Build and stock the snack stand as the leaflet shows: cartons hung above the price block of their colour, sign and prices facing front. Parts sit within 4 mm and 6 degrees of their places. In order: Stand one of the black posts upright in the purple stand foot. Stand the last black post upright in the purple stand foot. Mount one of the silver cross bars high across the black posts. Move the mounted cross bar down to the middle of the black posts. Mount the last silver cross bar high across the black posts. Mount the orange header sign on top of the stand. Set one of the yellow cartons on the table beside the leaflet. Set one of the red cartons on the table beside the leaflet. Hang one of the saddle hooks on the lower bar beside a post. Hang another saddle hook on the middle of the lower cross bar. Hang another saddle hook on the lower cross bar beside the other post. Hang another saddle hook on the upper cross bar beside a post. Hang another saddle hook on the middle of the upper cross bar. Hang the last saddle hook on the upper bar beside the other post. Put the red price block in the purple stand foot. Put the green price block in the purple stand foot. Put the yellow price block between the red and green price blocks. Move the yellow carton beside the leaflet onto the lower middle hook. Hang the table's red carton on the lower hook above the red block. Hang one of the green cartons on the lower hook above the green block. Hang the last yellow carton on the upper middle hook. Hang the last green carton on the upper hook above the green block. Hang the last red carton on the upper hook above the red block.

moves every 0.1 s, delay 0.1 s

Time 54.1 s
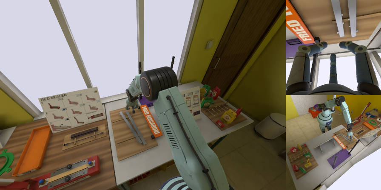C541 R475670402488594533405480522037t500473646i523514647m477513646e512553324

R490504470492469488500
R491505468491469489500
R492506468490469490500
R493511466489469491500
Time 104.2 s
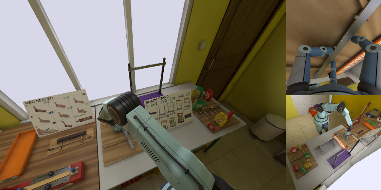C541 R459698365532593517581464546070t500490632i551530646m448530646e483575315

hold
Ri493496500m507496500
hold
Ri493496500m507496500
Ri494496500m507496500
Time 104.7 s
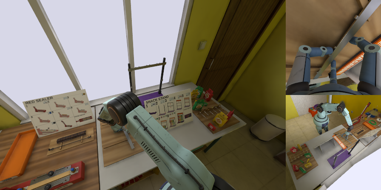C541 R459698365532593517581464546061t500490632i546527646m454527646e483575315

Ri494497500m506497500
Ri495497500m506497500
Ri495497500m505497500
Ri496497500m505497500
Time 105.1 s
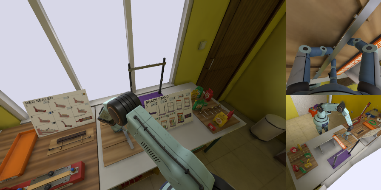C541 R459698365532593517581464546053t500490633i540524646m460524646e483575315

Ri496496500m505496500
Ri496496500m504496500
Ri498497500m504495500
Rm504495500
Ri500498500
Rm502495499
hold
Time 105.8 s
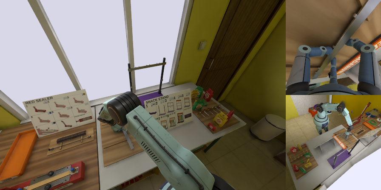C541 R459698365532593517581464546047t500489633i537521647m465521647e482575315

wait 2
R500500500
R500498500
R500495500
R500491500
R500487500
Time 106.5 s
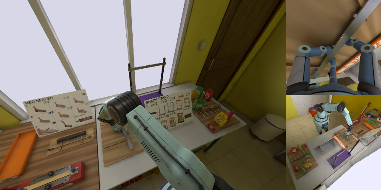C541 R459696365532593517581464546047t500488633i537521647m465519647e483574315

R500484500
R500487500
R500491500
hold
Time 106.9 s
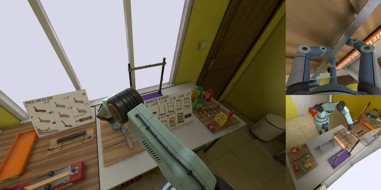C541 R459691365532593517581464546047t500488633i537521647m465519647e484570314

hold
hold
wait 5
Ri490494500m510496500
hold
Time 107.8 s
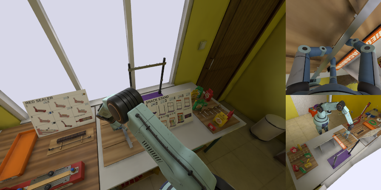C541 R459690365532593517581464546047t500488633i537521647m465519647e484569314

Ri492495500m508497500
Ri499498500m501497500
Ri504499500m497497500
Ri505499501m495498501
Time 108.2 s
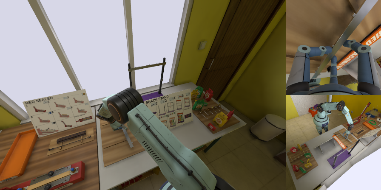C541 R459690365532593517581464546040t500487634i531519648m471519647e484569314

hold
hold
hold
R500496500
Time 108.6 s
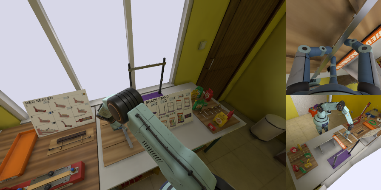C541 R459690365532593517581464546044t500488634i535520649m467519649e484569314

R500491500500500501500
R501481502499502502500
R503472504498505505500
R507469504496510509500
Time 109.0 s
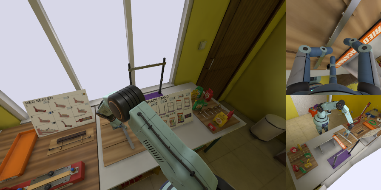C541 R459684366530594516583466544043t500490633i536518649m466517648e486566314

R506480503497509507500
hold
R500500500499501500500
hold
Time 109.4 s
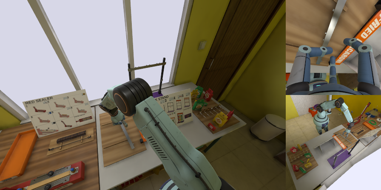C541 R461678367524597510589474537043t500490633i536518649m466517648e491559314

R500500500
R500500500i503504499m497504499
Ri510508499m490509500
Ri510508499m489509500
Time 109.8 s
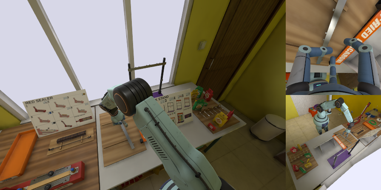C541 R461677367524597510589474537046t500490633i537520648m465519648e491559314

Ri511507499m489508499
Ri509506499m490506498
Ri506504499
hold
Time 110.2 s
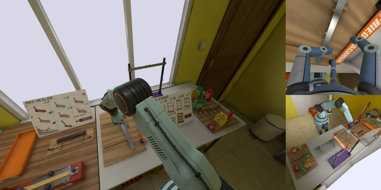C541 R461677367524597510589474537066t500490632i550529647m451529647e491559314

hold
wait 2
R500503500500499500500
R499507499501498499500
R498514497501496497500
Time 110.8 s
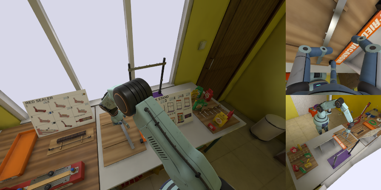C541 R461678367524597510589474537070t500490633i552530647m449530647e491559314

R496519496501494496500
R495522496502494495500
R496522496502494496500
R498517497502495497500
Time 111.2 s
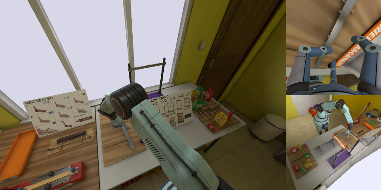C541 R460685365529595514584468543070t500490633i552530647m449530647e487565314

R499509498501497498500
R500504499
hold
hold
